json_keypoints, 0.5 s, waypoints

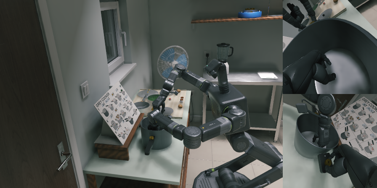R 500 -74 132, 0 0 -100, 82 57 0, 9, tips 14 30 124, 15 64 125, 7 43 72, -10 40 64, -22 39 58. L 540 53 22, 0 15 -99, -6 99 15, 18, tips 15 -23 125, 15 -70 125, 6 -43 75, -10 -40 66, -22 -39 60. Base. Camera 604 1409 911, 1 -93 -38, -100 2 -7
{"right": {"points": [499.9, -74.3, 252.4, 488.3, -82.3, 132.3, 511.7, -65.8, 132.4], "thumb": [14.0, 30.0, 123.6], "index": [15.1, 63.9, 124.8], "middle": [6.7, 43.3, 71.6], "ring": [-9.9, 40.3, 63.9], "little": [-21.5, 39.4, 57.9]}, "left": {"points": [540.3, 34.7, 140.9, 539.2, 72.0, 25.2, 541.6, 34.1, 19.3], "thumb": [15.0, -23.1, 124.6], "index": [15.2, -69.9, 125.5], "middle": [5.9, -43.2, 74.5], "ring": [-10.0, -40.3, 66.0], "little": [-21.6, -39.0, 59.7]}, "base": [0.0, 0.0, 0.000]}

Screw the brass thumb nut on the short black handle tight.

{"right": {"points": [501.5, -73.7, 250.7, 492.0, -69.3, 130.8, 510.0, -77.9, 130.7], "thumb": [16.9, 48.2, 117.7], "index": [18.3, 44.9, 118.2], "middle": [6.8, 43.4, 66.0], "ring": [-9.8, 40.2, 59.6], "little": [-20.8, 39.7, 53.9]}, "left": {"points": [540.6, 35.9, 120.5, 537.8, 80.9, 7.1, 540.6, 37.1, -1.6], "thumb": [15.2, -22.9, 124.8], "index": [13.8, -81.8, 127.4], "middle": [5.7, -43.3, 74.1], "ring": [-10.3, -40.3, 66.7], "little": [-20.7, -38.9, 58.9]}, "base": [-0.1, -0.1, 0.000]}
